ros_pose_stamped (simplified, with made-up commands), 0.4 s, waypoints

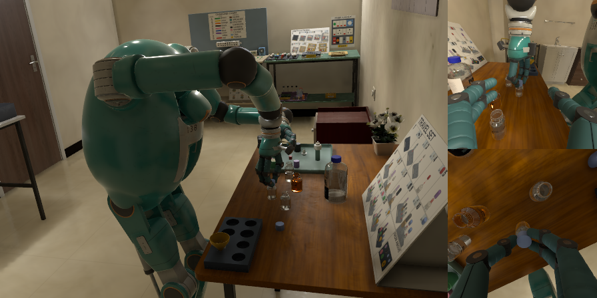R 377 18 62, -1 -3 -100, -40 -91 3, 13, tips 0 -15 145, 12 15 146, -12 15 146. L 362 157 129, 4 -99 -16, -100 -4 0, 84, tips 0 51 145, 12 -50 147, -12 -50 147. Base. Camera 627 -1092 587, -32 88 -34, 95 31 -8
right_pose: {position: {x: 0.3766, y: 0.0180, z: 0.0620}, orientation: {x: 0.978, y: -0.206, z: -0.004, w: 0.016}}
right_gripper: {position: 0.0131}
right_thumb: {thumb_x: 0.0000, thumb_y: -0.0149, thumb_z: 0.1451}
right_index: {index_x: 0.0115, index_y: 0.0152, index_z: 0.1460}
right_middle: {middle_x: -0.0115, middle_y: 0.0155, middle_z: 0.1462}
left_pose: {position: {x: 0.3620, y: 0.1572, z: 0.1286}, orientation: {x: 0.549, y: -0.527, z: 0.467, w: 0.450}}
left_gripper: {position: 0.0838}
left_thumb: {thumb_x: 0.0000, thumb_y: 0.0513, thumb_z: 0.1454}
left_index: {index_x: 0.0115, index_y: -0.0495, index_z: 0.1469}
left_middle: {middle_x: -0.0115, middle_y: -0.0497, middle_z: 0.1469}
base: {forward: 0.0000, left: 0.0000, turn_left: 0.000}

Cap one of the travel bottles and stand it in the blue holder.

right_pose: {position: {x: 0.3767, y: 0.0169, z: 0.0576}, orientation: {x: 0.897, y: -0.442, z: -0.008, w: 0.018}}
right_gripper: {position: 0.0000}
right_thumb: {thumb_x: 0.0000, thumb_y: 0.0091, thumb_z: 0.1336}
right_index: {index_x: 0.0115, index_y: -0.0032, index_z: 0.1377}
right_middle: {middle_x: -0.0115, middle_y: -0.0049, middle_z: 0.1372}
left_pose: {position: {x: 0.3621, y: 0.1572, z: 0.1285}, orientation: {x: 0.549, y: -0.527, z: 0.467, w: 0.450}}
left_gripper: {position: 0.0847}
left_thumb: {thumb_x: 0.0000, thumb_y: 0.0522, thumb_z: 0.1453}
left_index: {index_x: 0.0115, index_y: -0.0499, index_z: 0.1469}
left_middle: {middle_x: -0.0115, middle_y: -0.0500, middle_z: 0.1469}
base: {forward: -0.0002, left: 0.0000, turn_left: 0.000}
